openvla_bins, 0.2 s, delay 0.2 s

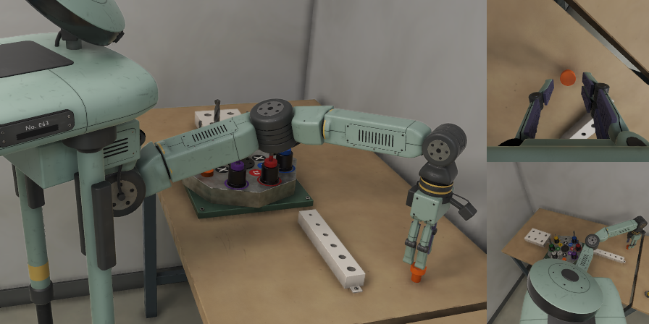R 370 186 1274, -5 89 45, -61 33 -72, 50. Base. Camera 787, 5 -89 -44

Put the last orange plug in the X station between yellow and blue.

128 132 130 128 128 128 21 128 128 128
